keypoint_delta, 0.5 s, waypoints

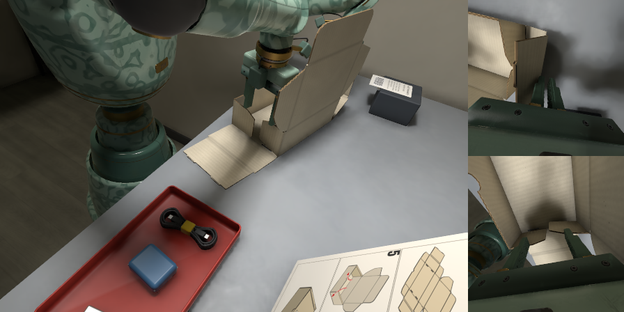R 98 359 529, -1 100 2, 69 2 -72, 68. L 322 369 742, -11 96 -25, 72 25 65, 8. Base. Camera 1263, 7 69 72, 99 -10 0

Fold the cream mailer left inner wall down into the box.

R501514497493499505499502498 L487492468492514519428465459 B500500500
